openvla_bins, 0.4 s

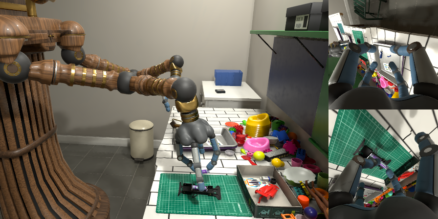R 131 200 855, 24 93 27, 96 -19 -22, 30, tips 0 -24 178, 115 0 177, 0 26 179, -116 0 177. L 49 -14 1280, -8 91 -40, -64 26 72, 60, tips 0 40 179, 40 0 179, 0 -39 179, -40 0 179. Camera 544, 0 -95 -31

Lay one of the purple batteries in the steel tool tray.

151 106 195 131 130 140 20 128 126 129 128 128 128 127 130 130 129 128 128 128 128 128 128 128 128 78 128 128 128 128 128 128 128 128 128 128 128 128
